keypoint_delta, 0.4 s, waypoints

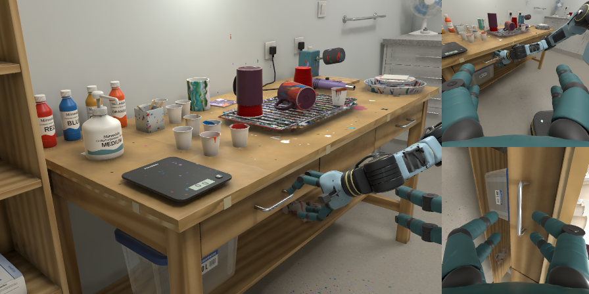R 184 464 930, -67 52 53, -38 -86 34, 46, tips 19 -31 131, 19 31 131, -19 31 131, -19 -31 131. L 294 252 479, 3 17 99, 100 -3 -3, 112, tips 19 66 131, 19 -66 131, -19 -66 131, -19 66 131. Camera 525, -1 33 95, 100 3 0

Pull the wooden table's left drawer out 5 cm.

R479510518496490504506512496t500507500i500493500m500493500r500507500 L500500500
